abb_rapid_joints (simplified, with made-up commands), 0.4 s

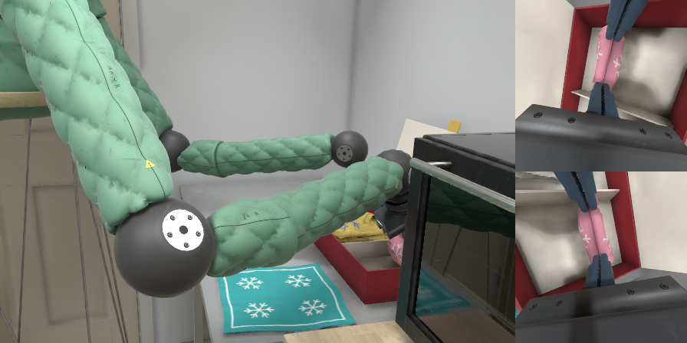R joints 19 37 -30 96 39 -62 -60, 806 -301 102, 48 22 -85, 88 -9 47, 2. L joints 28 -2 -42 79 15 -68 -57, 816 -207 102, 42 -34 -84, -88 9 -48, 3. Torso joints 937. Base. Camera 199 -1071 506, 30 92 -26, 95 -31 1
T_ROB_R: MoveAbsJ [18.8,36.9,-30.0,96.0,38.8,-62.1,-60.3], v10, fine, tool0;
T_ROB_R: g_MoveTo 2.1;
T_ROB_L: MoveAbsJ [27.9,-2.2,-42.2,78.9,14.7,-67.7,-57.2], v10, fine, tool0;
T_ROB_L: g_MoveTo 2.6;
Set_torso [937.5];
Set_base [0.0,0.0,0.0];

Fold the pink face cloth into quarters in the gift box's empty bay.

T_ROB_R: MoveAbsJ [19.5,37.0,-31.1,94.9,42.3,-67.4,-60.1], v60, fine, tool0;
T_ROB_R: g_MoveTo 3.7;
T_ROB_L: MoveAbsJ [27.5,-3.4,-40.9,77.5,17.0,-73.3,-56.8], v80, fine, tool0;
T_ROB_L: g_MoveTo 3.3;
